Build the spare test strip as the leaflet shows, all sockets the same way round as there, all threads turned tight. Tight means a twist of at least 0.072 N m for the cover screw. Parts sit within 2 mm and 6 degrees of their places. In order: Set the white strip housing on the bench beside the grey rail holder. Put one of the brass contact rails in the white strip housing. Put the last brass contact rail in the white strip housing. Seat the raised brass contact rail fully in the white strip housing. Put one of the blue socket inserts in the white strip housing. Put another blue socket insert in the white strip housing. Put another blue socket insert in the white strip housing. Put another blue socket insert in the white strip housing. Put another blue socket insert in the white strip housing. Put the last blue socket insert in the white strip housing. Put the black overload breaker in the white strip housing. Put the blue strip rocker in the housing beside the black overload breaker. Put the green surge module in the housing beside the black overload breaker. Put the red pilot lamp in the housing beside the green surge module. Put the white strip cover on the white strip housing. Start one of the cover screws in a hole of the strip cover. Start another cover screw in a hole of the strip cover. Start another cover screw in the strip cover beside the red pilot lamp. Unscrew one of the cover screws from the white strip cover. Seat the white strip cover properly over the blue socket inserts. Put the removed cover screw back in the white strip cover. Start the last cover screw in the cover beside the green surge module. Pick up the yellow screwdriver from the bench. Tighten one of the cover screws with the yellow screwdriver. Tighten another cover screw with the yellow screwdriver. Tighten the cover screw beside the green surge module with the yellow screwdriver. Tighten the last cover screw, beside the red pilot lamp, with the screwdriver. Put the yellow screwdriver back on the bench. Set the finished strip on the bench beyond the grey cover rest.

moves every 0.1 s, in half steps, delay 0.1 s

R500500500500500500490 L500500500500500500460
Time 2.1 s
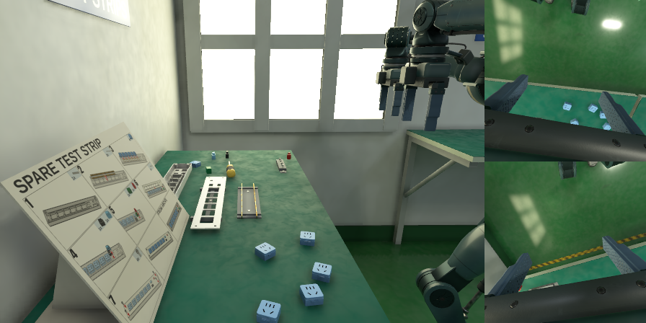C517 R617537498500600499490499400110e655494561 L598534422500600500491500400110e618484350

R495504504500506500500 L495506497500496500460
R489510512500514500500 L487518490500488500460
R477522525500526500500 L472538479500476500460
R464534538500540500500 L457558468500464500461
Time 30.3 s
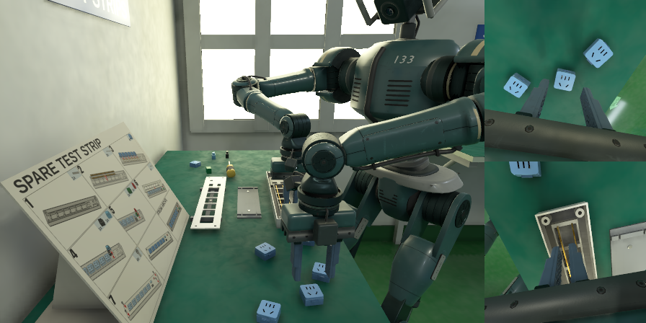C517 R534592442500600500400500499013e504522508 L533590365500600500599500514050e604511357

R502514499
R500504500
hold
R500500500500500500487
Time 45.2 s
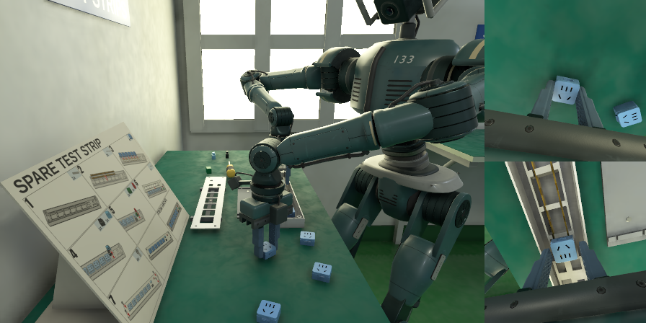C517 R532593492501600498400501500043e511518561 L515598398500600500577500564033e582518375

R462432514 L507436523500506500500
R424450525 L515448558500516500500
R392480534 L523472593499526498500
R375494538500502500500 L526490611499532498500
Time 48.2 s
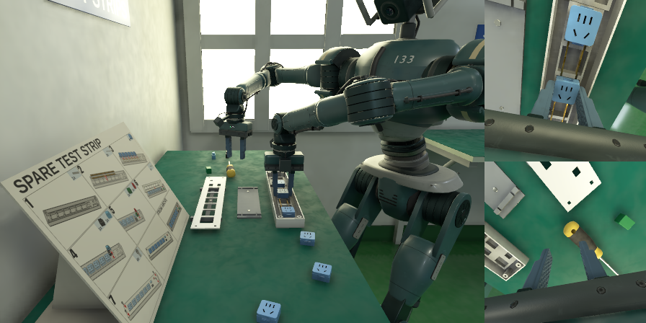C517 R496581524501600500411501545043e532511586 L532596470500600500600500501033e564518406

L500502503
L500504503500500500510
hold
L498502501
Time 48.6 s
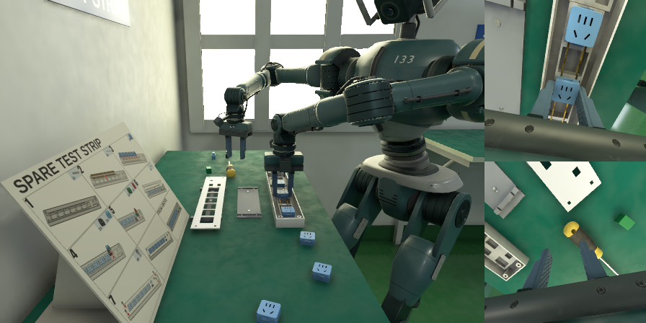C517 R496581524501600500411501545043e532511586 L532596471500600500600500501038e564518406

hold
hold
hold
R487502498500492500483 L500484500
R472504495500482500500 L503468495
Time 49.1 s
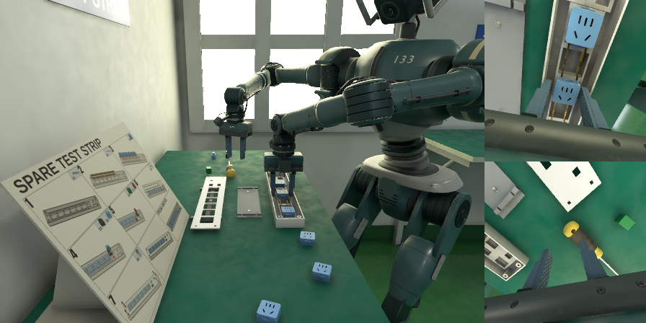C517 R496581524501600500411501545042e532511587 L532596471500600500600500501043e564518407

R451506492500470500500 L519458473500498500500
R430508488500456500500 L537460448500494500507
R406510482498442501500e449496452 L554474418500490500500
R389512481498432501500e441496440 L567492399500488500500
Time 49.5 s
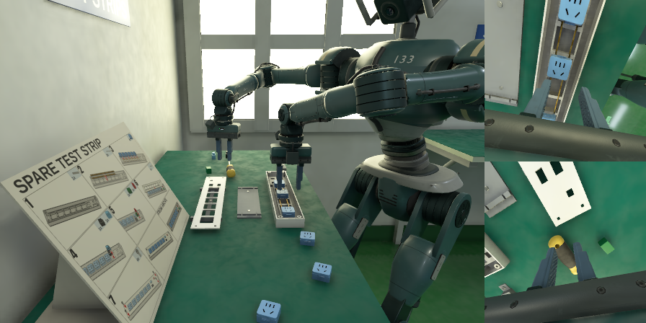C517 R483583522501600500402501519026e526512582 L537588463500600500600500504049e566513399

R383512479501428502500e438498427 L575502390502486499500
R385510479501430502500 L575502390500486497500e574482398
R398508481498438501500 L575500390499486498500
R419508487498448501500 L576500391499486498500
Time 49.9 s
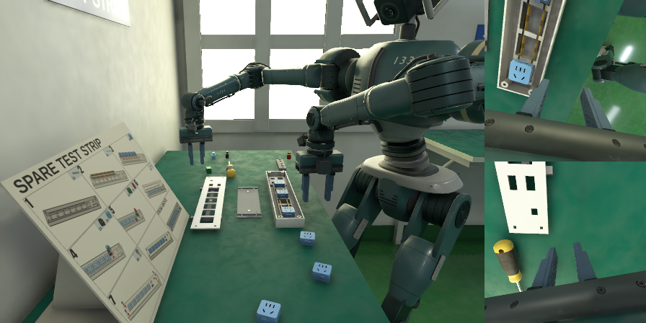C517 R459586517501600500405501468026e514511566 L553588439500600500599500514050e580509376

R443506491500462503500 L576500391499488498500
R464504494501476502500 L576502389500488500500
R482502497500488500500 L575502390500486500500e635490436
L574502393499486498500e641488449
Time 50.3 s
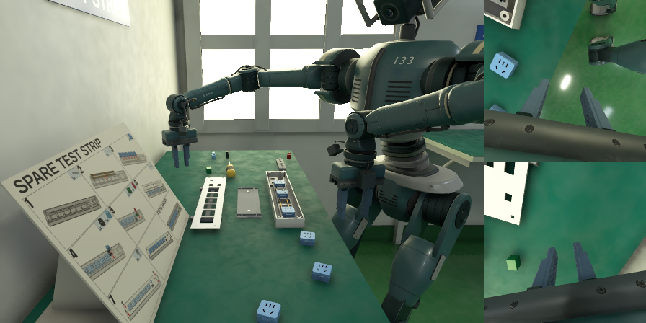C517 R448587516501600500416501446026e508514555 L569588416499600501597500524050e604506358

L566500405499488498500e632492467
L555502419499490498500
L536506446499494498500
L520510470
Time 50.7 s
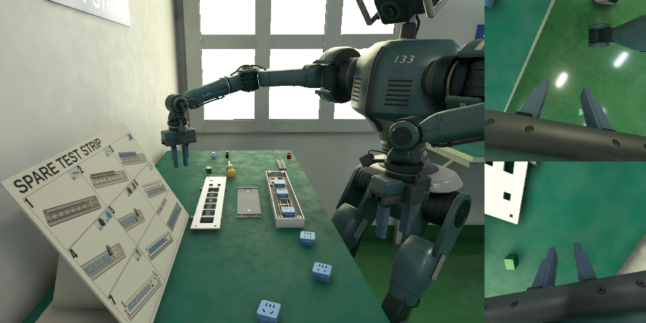C517 R447587516501600499416501445026e507513554 L583588396500600500595500532050e633505350

L507506486
hold
hold
hold
B500500497
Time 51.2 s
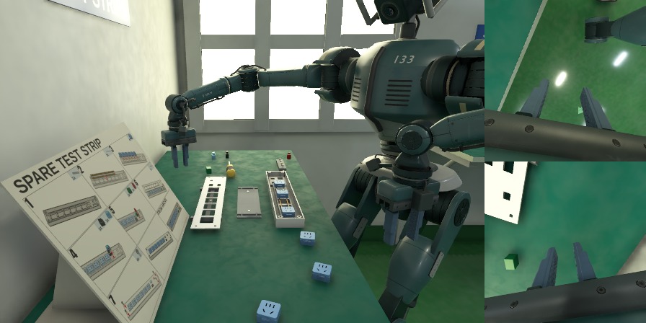C517 R447587516501600499416501445026e507513554 L584589394500600500595500532050e638506349

B501502487
B503504473
B504506459
L500502500 B505507447
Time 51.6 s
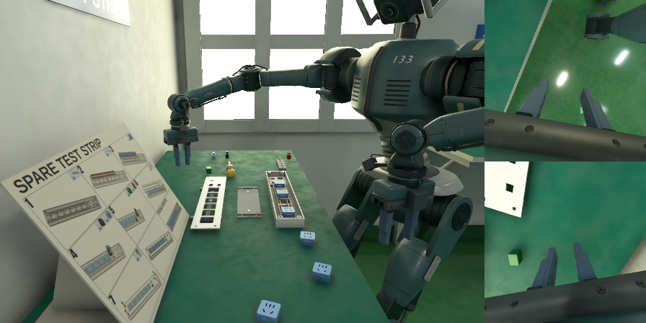C517 R449587522501600499414501449026e510513558 L581589394500600500596500528050e633506348

B506508437
B507509431
B508510428
B508510427
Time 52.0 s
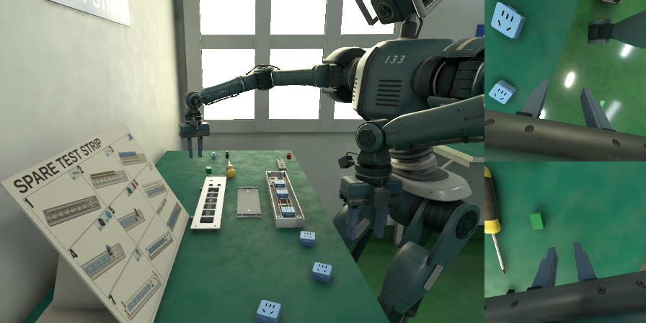C517 R458587548501600499406501465026e525513572 L565589399500600500599500510050e607506343

B507509429
B506508435
B506507444
B505506454
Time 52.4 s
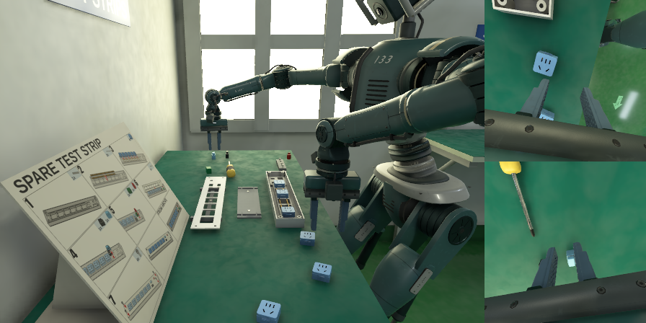C517 R475587575501600499401501486026e546513585 L548589407500600500599500489050e577506344

B503504467
B501503481
hold
hold
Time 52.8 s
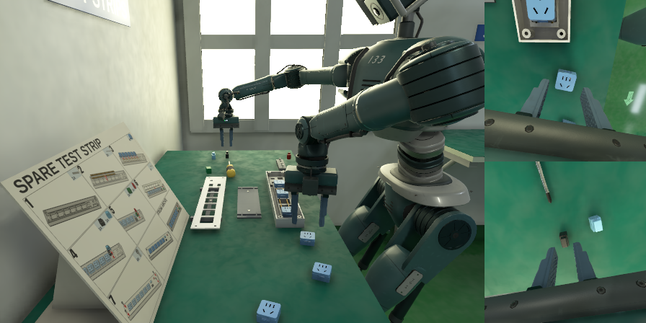C517 R485587588501600499400501497026e557513590 L540589413500600500598500479050e563506347

hold
hold
hold
hold
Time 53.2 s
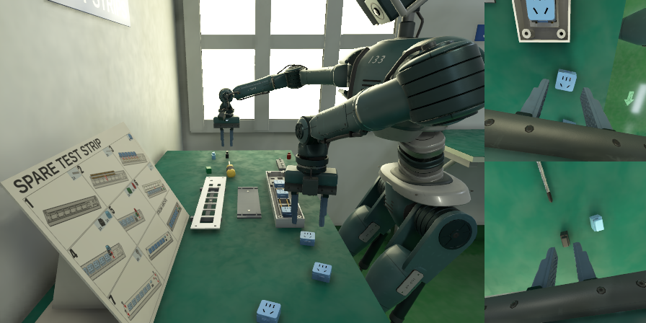C517 R485587588501600499400501497026e557513590 L540589413500600500598500479050e563506347

L500510497
L502522493
L502536493
L500542497
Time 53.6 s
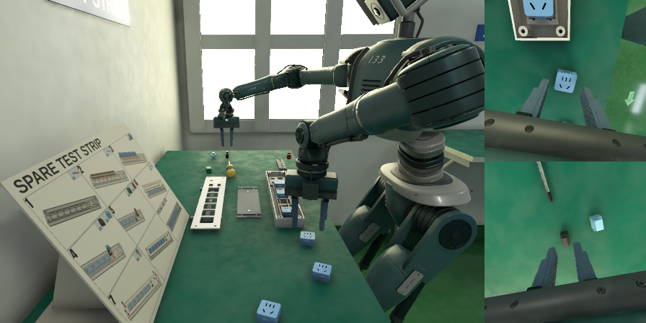C517 R485587588501600499400501497026e557513590 L540592412500600500598500479050e563507347

L500538500
L500528500500498500500
L500514500
L500504500
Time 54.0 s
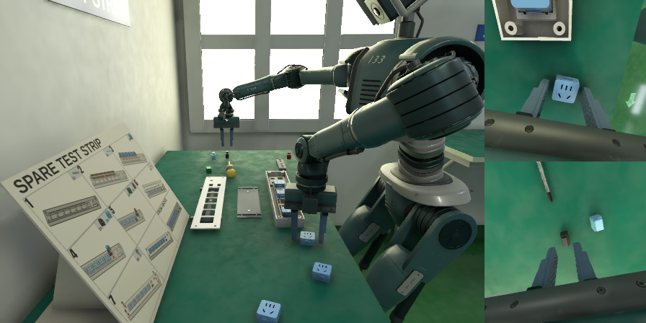C517 R485587588501600499400501497026e557513590 L540600412500600500598500479050e561510348

hold
L500500500500500500460
L500500500500500500460
L500500500500500500460
L500500500500500500461
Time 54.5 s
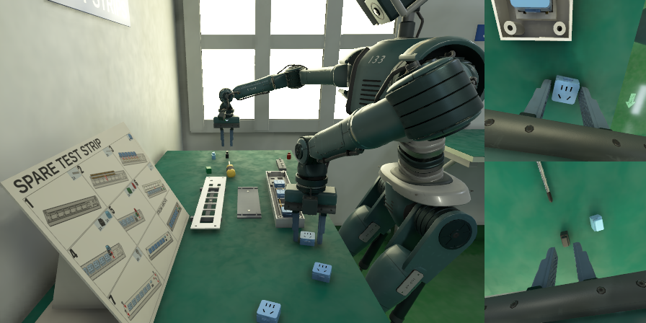C517 R485587588501600499400501497026e557513590 L540600412500600500598500479039e561511348

hold
hold
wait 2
L500486500
L500468503
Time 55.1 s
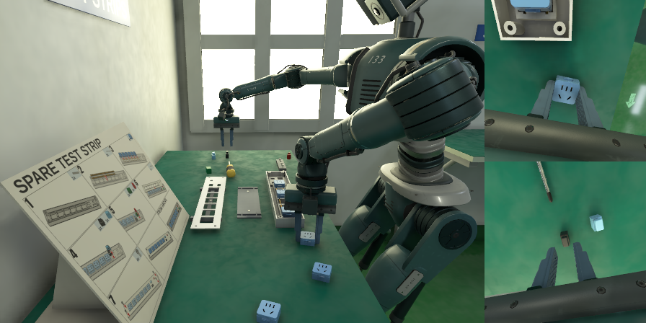C517 R485587588501600499400501497026e557513590 L540600412500600500598500479033e561511348

L499446517
L497434537500498500500e477466517
L492452575500494500500
L487478608500490500500
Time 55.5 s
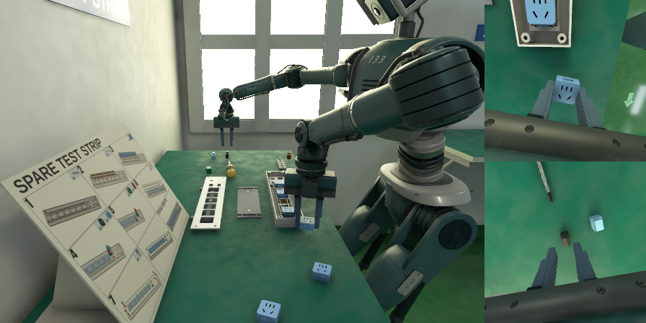C517 R485587588501600499400501497026e557513590 L540589415500600500598500480033e560506349

L485496625499488498500
L485500628500488500500
L486500629501488502500e422506621
L485500628501488502500
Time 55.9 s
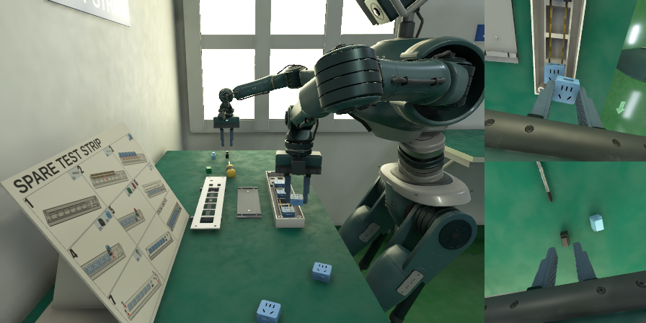C517 R485587588501600499400501497026e557513590 L537587441501600499599499488033e538506370

L485500625502490499500
L487500624502490499500
L488504607501490502500
L490510584501492502500
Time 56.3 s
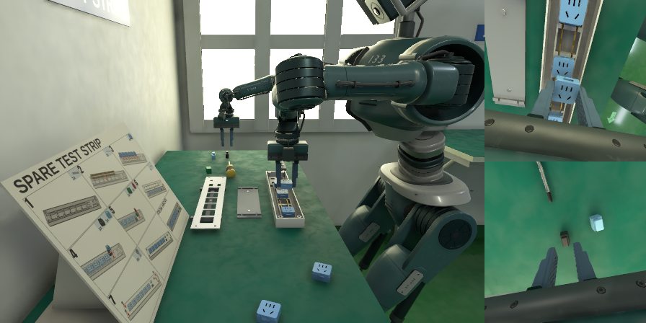C517 R485587588501600499400501497026e557513590 L534587468501600499600499497033e527509397

L493518548
L496524517
L498518501
hold
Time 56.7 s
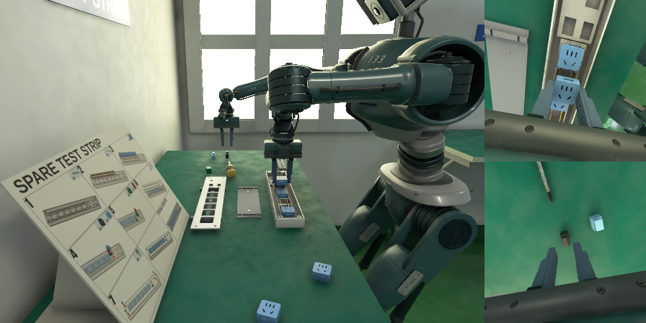C517 R485587588501600499400501497026e557513590 L532590480501600500600499500033e526512409

hold
hold
L499508498
L498516501500498500500
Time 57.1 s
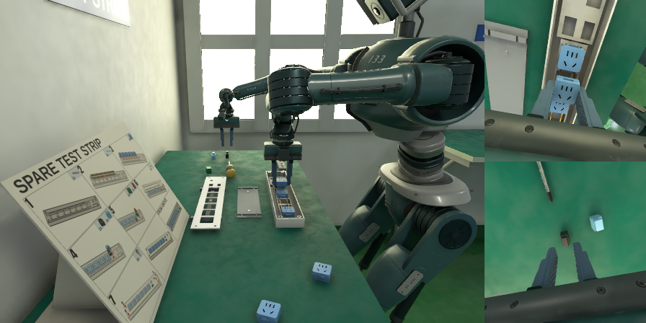C517 R485587588501600499400501497026e557513590 L532591480500600500600500500033e526513409

L498518501
L500516500
L500514500
L500510500
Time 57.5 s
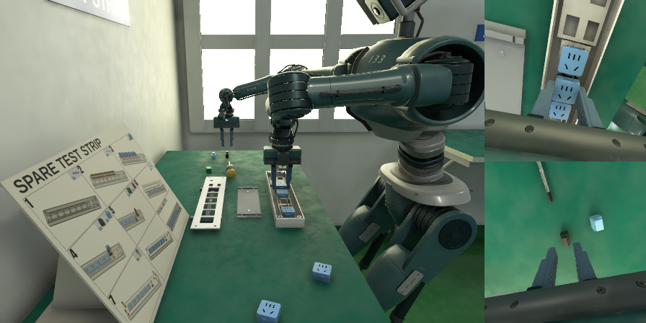C517 R485587588501600499400501497026e557513590 L532595480500600500600500501033e526515409

L500506500
hold
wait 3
L498502501
hold
